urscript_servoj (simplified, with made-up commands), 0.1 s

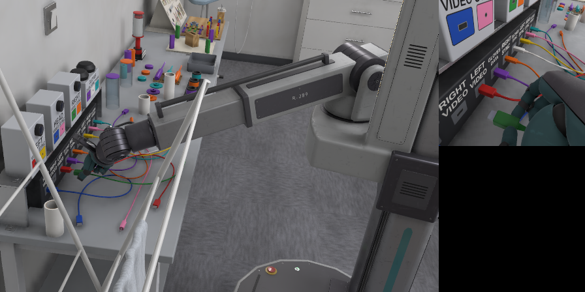R joints -36 74 219 -45 -67 136, 732 337 61, 47 21 -86, 29 -95 -7, 0, tips 18 35 104, 19 60 103, 7 32 70, -8 28 65, -17 31 57. Torso joints 701. Base. Camera 61 1417 874, 22 -85 -48, -95 -30 10
servoj([-0.6307, 1.2997, 0.219, -0.7881, -1.1679, 2.3775])
rq_move(255)
set_thumb([0.018, 0.035, 0.104])
set_index([0.019, 0.060, 0.103])
set_middle([0.007, 0.032, 0.070])
set_ring([-0.008, 0.028, 0.065])
set_little([-0.017, 0.031, 0.057])
set_torso([0.701])
set_base([0.000, 0.000, 0.0000])

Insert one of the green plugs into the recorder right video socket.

servoj([-0.6161, 1.2826, 0.246, -0.7942, -1.1473, 2.3817])
set_thumb([0.019, 0.046, 0.096])
set_index([0.021, 0.049, 0.097])
set_middle([0.007, 0.033, 0.070])
set_ring([-0.008, 0.028, 0.063])
set_little([-0.017, 0.031, 0.056])
set_base([0.000, 0.000, -0.0001])
